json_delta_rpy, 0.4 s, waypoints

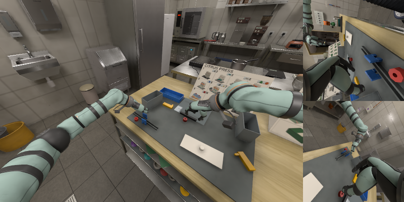R 482 -178 199, 20 -6 -98, 52 85 6, 29, tips 12 11 105, 13 68 106, 5 37 62. L 623 67 92, 57 -29 -77, 45 89 -1, 28, tips 12 -11 104, 13 -67 105, 5 -37 62. Base. Camera 158 2 548, 78 3 -63, 3 -100 -1

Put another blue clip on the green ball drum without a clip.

{"right": {"position": {"x": -0.2, "y": 0.2, "z": 0.2}, "grip": 0.35, "thumb": {"thumb_x": 0.1, "thumb_y": -0.6, "thumb_z": 0.0}, "index": {"index_x": 0.5, "index_y": 0.1, "index_z": 0.0}, "middle": {"middle_x": 0.0, "middle_y": 0.0, "middle_z": 0.1}}, "left": {"position": {"x": 0.8, "y": 1.5, "z": -22.2}, "rotation": {"roll": 0.0, "pitch": -0.4, "yaw": 0.0}, "thumb": {"thumb_x": -0.1, "thumb_y": 0.2, "thumb_z": 0.0}, "index": {"index_x": 0.7, "index_y": -0.2, "index_z": -0.1}, "middle": {"middle_x": 0.0, "middle_y": -0.2, "middle_z": -0.4}}, "base": {"forward": 0.1, "left": 0.1, "turn_left": 0.0}}
